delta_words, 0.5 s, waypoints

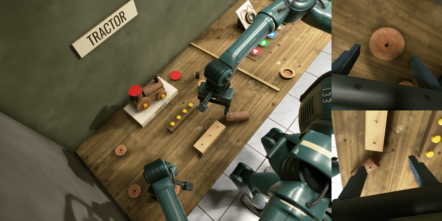R 75 694 385, 0 100 0, -92 0 38, 77. L -116 773 126, -1 100 -1, -52 -1 -86, 93. Base. Camera 827, -14 86 49, 99 16 0

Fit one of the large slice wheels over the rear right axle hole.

R left 14 down 63 near 62 cw 22 L right 2 down 5 near 4 tipaway 0 B500500500
